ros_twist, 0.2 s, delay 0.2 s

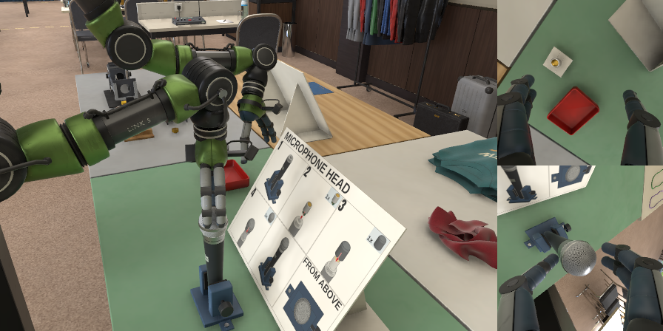R 406 -170 209, -6 -54 -84, -9 -83 55, 63, tips 0 -41 145, 12 39 146, -12 39 146. L 584 232 145, 13 -9 -99, -68 -73 -2, 126, tips 0 75 145, 12 -74 147, -12 -74 147. Base. Camera 333 -773 632, 19 86 -46, 98 -21 1

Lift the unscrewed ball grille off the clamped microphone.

right_twist: {linear: {x: 0.002, y: 0.000, z: -0.004}, angular: {x: -0.01, y: -0.03, z: -0.88}}
right_gripper: {position: 0.043}
right_thumb: {thumb_x: 0.000, thumb_y: 0.050, thumb_z: 0.000}
right_index: {index_x: 0.000, index_y: -0.058, index_z: 0.000}
right_middle: {middle_x: 0.000, middle_y: -0.058, middle_z: 0.000}
left_twist: {linear: {x: 0.000, y: 0.000, z: 0.000}, angular: {x: 0.00, y: 0.00, z: 0.00}}
left_gripper: {position: 0.126}
left_thumb: {thumb_x: 0.000, thumb_y: 0.000, thumb_z: 0.000}
left_index: {index_x: 0.000, index_y: 0.000, index_z: 0.000}
left_middle: {middle_x: 0.000, middle_y: 0.000, middle_z: 0.000}
cmd_vel: {linear: {x: 0.000, y: 0.000}, angular: {z: 0.00}}
